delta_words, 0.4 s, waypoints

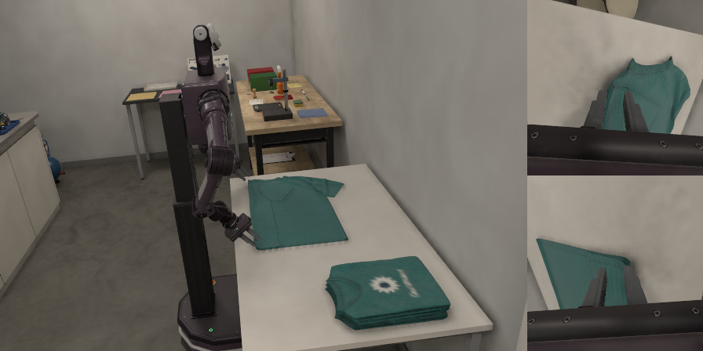R -109 1003 1564, 65 75 7, -75 66 -8, 22. L -172 1002 2199, 66 75 7, 75 -66 7, 22. Base. Camera 1048, -3 41 91, 100 7 0

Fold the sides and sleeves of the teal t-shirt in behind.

R left 4 up 32 near 1 tipnear 1 tipleft 5 open 5 L left 4 up 32 near 1 tipnear 1 tipleft 6 open 5
